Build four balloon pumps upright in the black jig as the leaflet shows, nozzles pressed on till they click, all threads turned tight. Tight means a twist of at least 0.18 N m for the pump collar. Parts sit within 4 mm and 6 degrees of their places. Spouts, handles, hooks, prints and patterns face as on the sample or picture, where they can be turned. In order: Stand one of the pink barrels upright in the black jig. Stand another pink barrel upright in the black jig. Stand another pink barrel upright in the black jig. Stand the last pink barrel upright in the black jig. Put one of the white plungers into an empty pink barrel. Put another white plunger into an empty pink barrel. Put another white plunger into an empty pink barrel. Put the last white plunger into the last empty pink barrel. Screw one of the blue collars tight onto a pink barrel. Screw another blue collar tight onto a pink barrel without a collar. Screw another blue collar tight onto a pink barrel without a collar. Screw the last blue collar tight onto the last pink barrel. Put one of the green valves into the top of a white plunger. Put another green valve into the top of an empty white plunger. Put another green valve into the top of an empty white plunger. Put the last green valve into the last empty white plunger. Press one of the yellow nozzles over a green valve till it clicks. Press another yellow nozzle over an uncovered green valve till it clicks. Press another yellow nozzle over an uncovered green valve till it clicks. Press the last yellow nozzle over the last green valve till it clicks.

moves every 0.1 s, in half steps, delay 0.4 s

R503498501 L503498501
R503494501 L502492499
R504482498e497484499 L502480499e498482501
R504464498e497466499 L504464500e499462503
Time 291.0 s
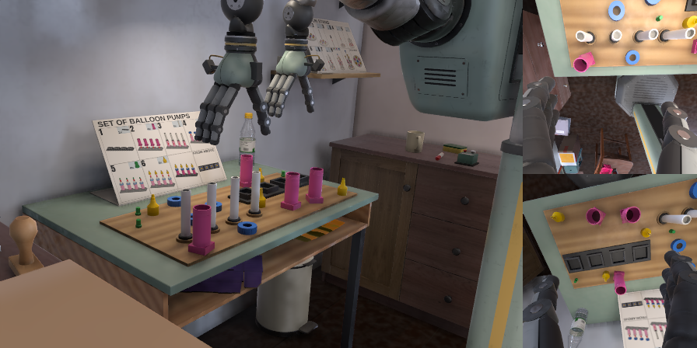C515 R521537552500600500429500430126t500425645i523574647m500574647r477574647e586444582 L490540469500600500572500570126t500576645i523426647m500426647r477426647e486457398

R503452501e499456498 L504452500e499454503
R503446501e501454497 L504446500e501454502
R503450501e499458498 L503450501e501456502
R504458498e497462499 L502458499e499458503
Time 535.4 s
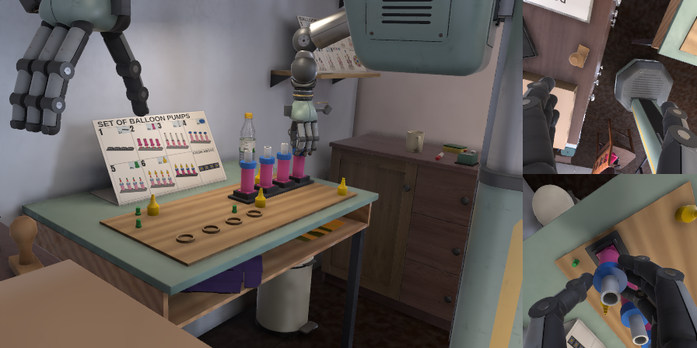C515 R531571589502600500542499409039t500471646i523519647m500528647r477520646e590464565 L454520379500600500547500588126t500576645i523426647m500426647r477426647e472436310

R501500497503596501500t500514496i500498500m500486497r500493498
R501498497503598501500t500516495m500485497r500492498
R502500499501598502500t500517494i500496498m500484496
R500500500501598502500r500491497
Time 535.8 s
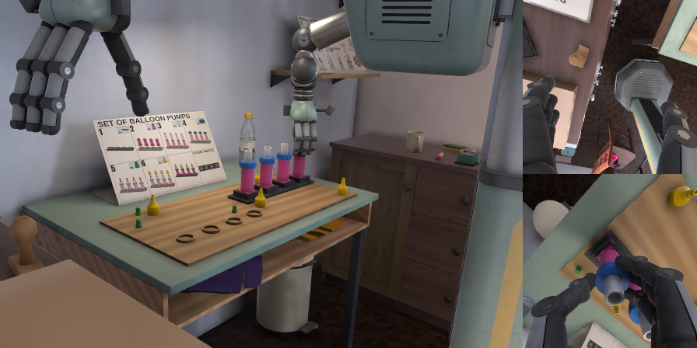C515 R531571588502600500514500401036t500475645i523515645m500529647r477520646e590465565 L454520379500600500547500588126t500576645i523426647m500426647r477426647e472436310

R502498499502600499500
R502498499502600499500i500497499
R502498499502592499500
R502498499502582499500e496496500
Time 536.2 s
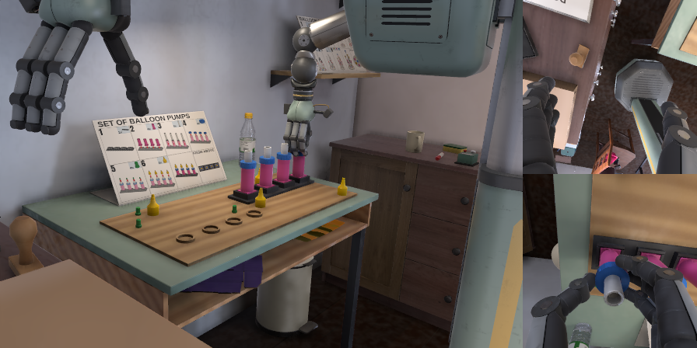C515 R531571588501600500445501417036t500475645i523516645m500529647r477520646e591465565 L454520379500600500547500588126t500576645i523426647m500426647r477426647e472437310

R502500499503568501500
R501498497503552501500t500515496i500498500m500486497r500493498
R504498498500542500500t500513496i500499500m500487497r500494498
R502498499500540500500t500512496
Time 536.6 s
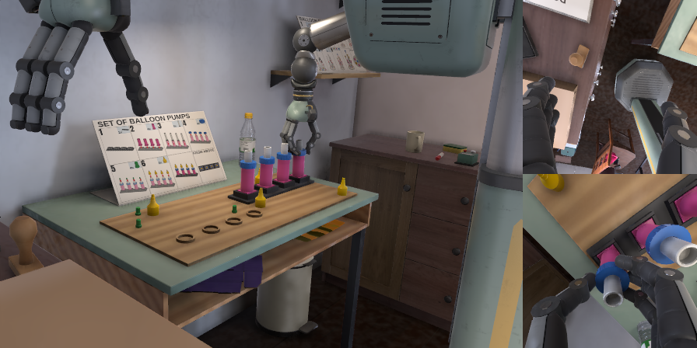C515 R531571588502600500403501476036t500475645i523515645m500529647r477519646e591467565 L454520379500600500547500588126t500576645i523426647m500426647r477426647e472436310

R502500499500542500500
R501500497502542499500
R502498499502540499500t500514496
R502498499500540500500t500515495i500498499m500486497r500493498
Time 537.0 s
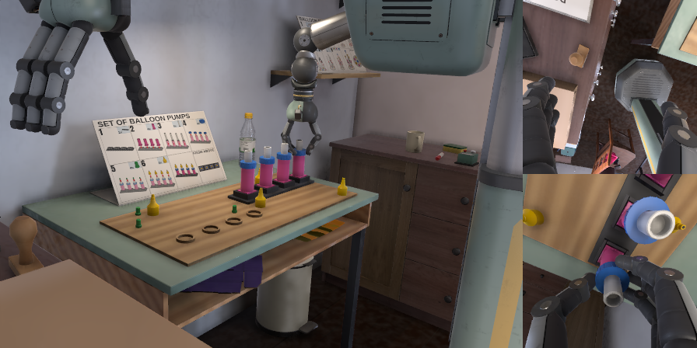C515 R531571588501600500402501522036t500475645i523516645m500529647r477519646e591467565 L454520379500600500547500588126t500576645i523426647m500426647r477426647e472436310

R502498499500540500500t500517494i500497499m500485496r500491497
R502498499500542500500t500518494
R502498499500534500500
R504498498500522500500
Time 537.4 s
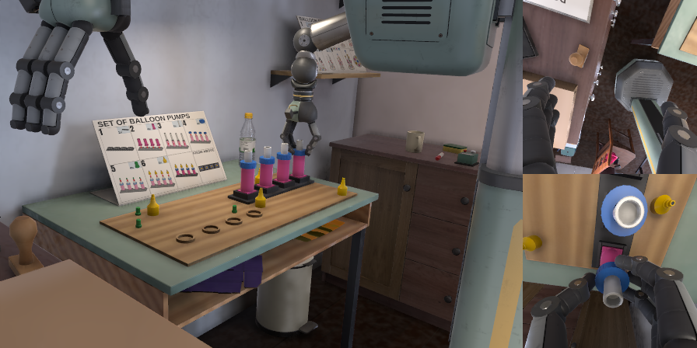C515 R530572588501600500412501548036t500475645i523515645m500529647r477520646e592467565 L454520379500600500547500588126t500576645i523426647m500426647r477426647e472436310

R502498499500498500500
hold
hold
hold
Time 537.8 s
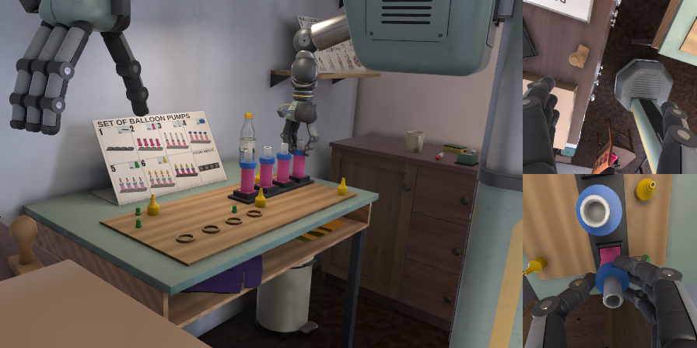C515 R530572588501600500429501570036t500475645i523514645m500529647r477520646e592468565 L454520379500600500547500588126t500576645i523426647m500426647r477426647e472436310

hold
Rt500514496i500499500m500487498r500492498
Rt500505499i500499500m500495499r500497499
Rt500499500i500501500m500501500r500501500
hold
Rm500501500r500501500
R501496497500500500500t500500499i500502500m500501500
R501484497t500498500i500504500m500503500r500502500
R498466496t500494500i500511501m500506500r500508500
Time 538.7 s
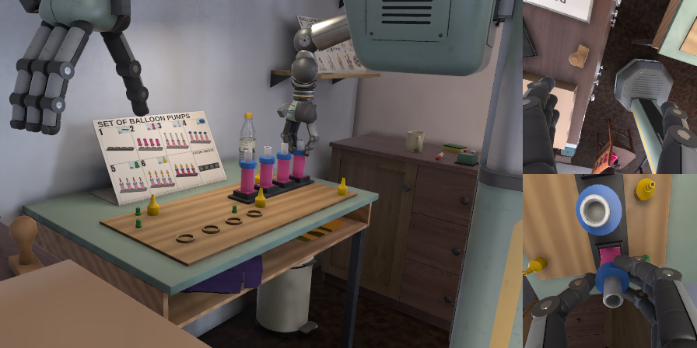C515 R530571588501600500428501569039t500474645i523514645m500530647r477521646e592468565 L454520379500600500547500588126t500576645i523426647m500426647r477426647e472436310

R486444489t500493500i500515502m500507500r500512500
R471430477m500504500r500509500
R453430463t500497500i500508501m500500499r500504500
R440438456i500504500m500498499e456484506
R441460458m500497500e450476507
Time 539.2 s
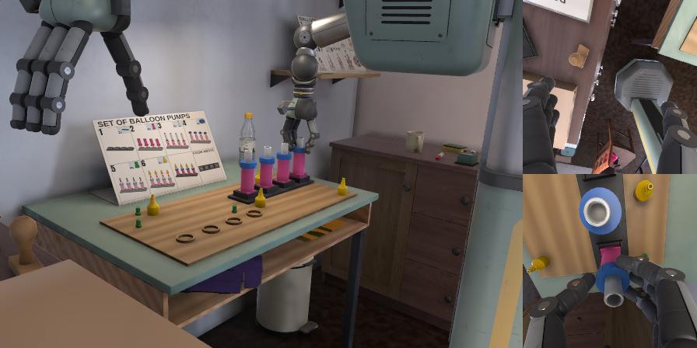C515 R530567588501600500428501569046t500471645i523521645m500534647r477526647e593466565 L454520379500600500547500588126t500576645i523426647m500426647r477426647e472436310

R450484462m500497500e454476503
R469510473i500501500m500497500
R483530484
R495526494
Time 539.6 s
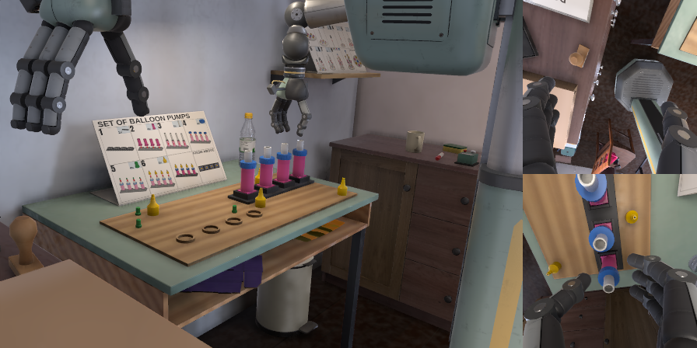C515 R521554581501600500428500569051t500467645i523530647m500536647r477533647e588463565 L454520379500600500547500588126t500576645i523426647m500426647r477426647e472436310

R499508498
hold
hold
Ri500501500
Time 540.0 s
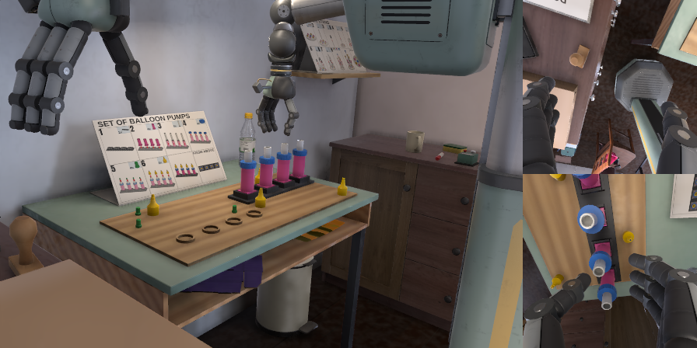C515 R513555575501600500428501569048t500467645i523532646m500533647r477533647e581462566 L454520379500600500547500588126t500576645i523426647m500426647r477426647e472436310

Rt500493502i500511502m500506502r500509502
Rt500480504i500529503m500519504r500529502
Rt500466502i500548496m500533502r500554493
Rt500467499i500556483m500534498r500559481
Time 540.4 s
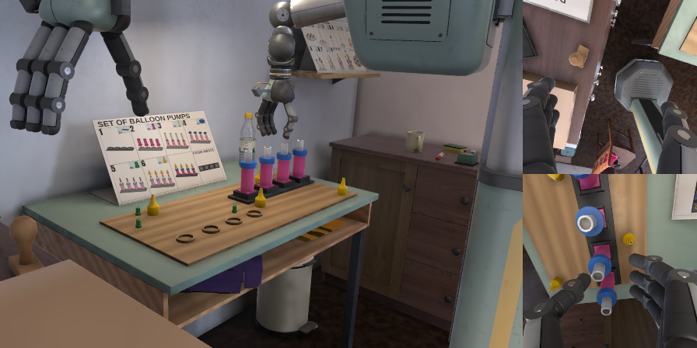C515 R513556575501600500428501569048t500467645i523532646m500532647r477533647e581462566 L454520379500600500547500588126t500576645i523426647m500426647r477426647e472436310

Rt500473496i500542481m500524496r500539483
Rr500520487
Ri500510492r500508493
Ri500505496
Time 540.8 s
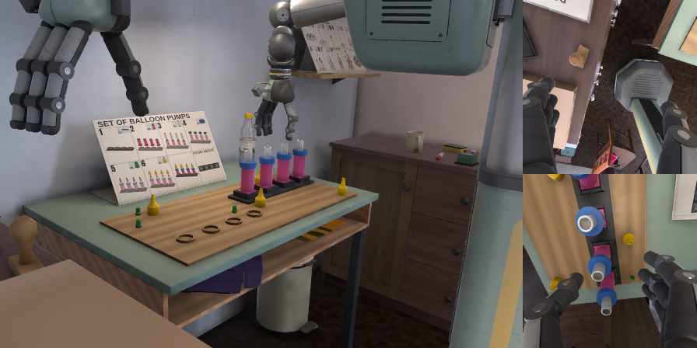C515 R512556575501600500428501569082t500451649i523559650m500550651r477560649e581462566 L454520379500600500547500588126t500576645i523426647m500426647r477426647e472436310

Rt500500499m500499500
R499490498t500505500i500501499m500495500
R497480495t500508500m500492500
R492472488500498500500t500510500m500490500e490484503
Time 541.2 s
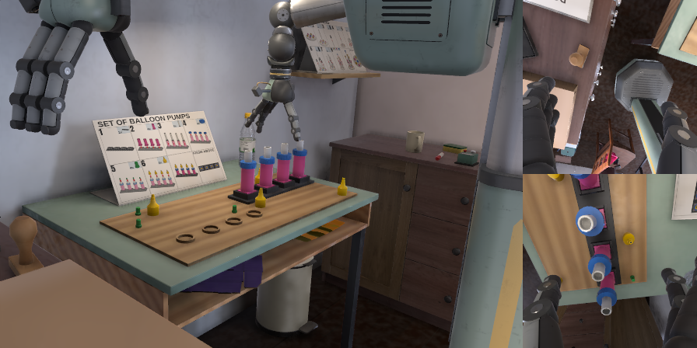C515 R513556575501600500428501569126t500425646i523601631m500573647r477601631e581462566 L454520379500600500547500588126t500576645i523426647m500426647r477426647e472436310

R486470480t500510499m500490499e484476499
R474472466500496500500t500508499m500489499e473470500
R464478455500492500500t500507499m500489499e458468496
R457488450500492500500t500506500m500489500e451472495
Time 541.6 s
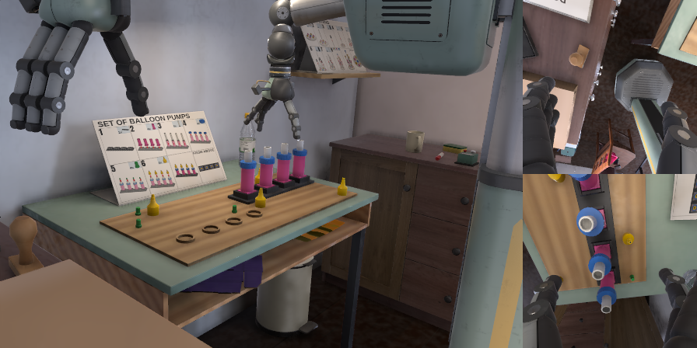C515 R512555575501600500428501569121t500430646i523602629m500568647r477602629e581462566 L454520379500600500547500588126t500576645i523426647m500426647r477426647e472436310

R456494448500492500500t500506500m500489501
R458500447500490500500t500507500m500489501
R457504445498490501500t500508500m500488500
R458508447498492501500t500509500m500488500
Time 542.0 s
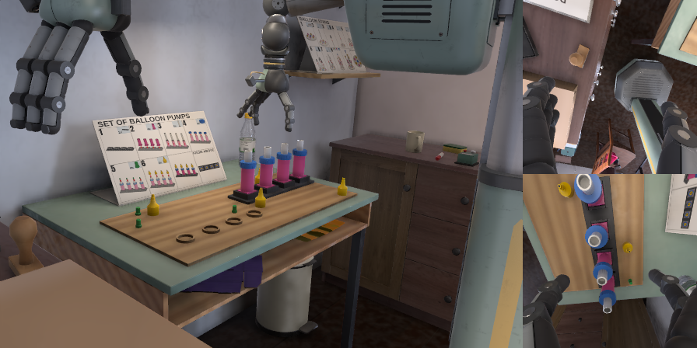C515 R507549568501600500425500567097t500440645i523602629m500555646r477602629e576455566 L454520379500600500547500588126t500576645i523426647m500426647r477426647e472436310

R456508448500492500500t500509500m500489500
R459510449500492500500t500509500m500489500e441500485
R459512449501492502500t500509500m500488500
R459514449501492502500t500509500m500488500
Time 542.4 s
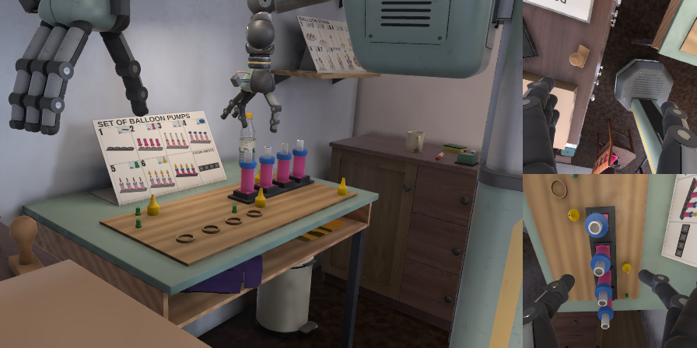C515 R497549556501600500421501561078t500447645i523602629m500542647r477602629e565454564 L454520379500600500547500588126t500576645i523426647m500426647r477426647e472437310

R459514449498492501500t500509500m500494500
R459514449498492501500t500510500m500495500
R457516450500492500500t500512500m500496500
R460516451500492500500t500512500e445508474
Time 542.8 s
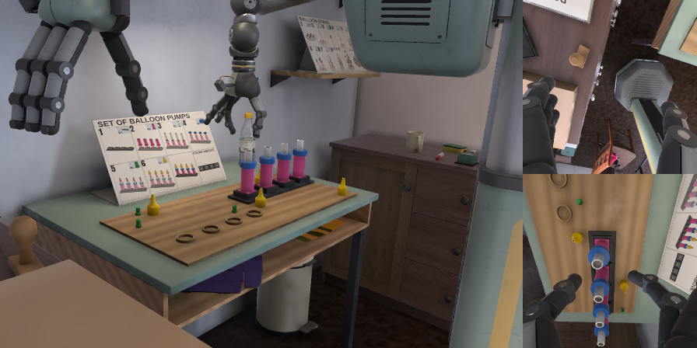C515 R487552545501600500417501556055t500456645i523602629m500529647r477602629e553454561 L454520379500600500547500588126t500576645i523426647m500426647r477426647e472436310

R460516451501492502500t500513500e446504473
R460516451501492502500t500503499i500500501m500495498
R460518451500492500500t500507497i500496504m500487495r500499502
R460520451498492501500t500503500i500499500m500501500r500501500
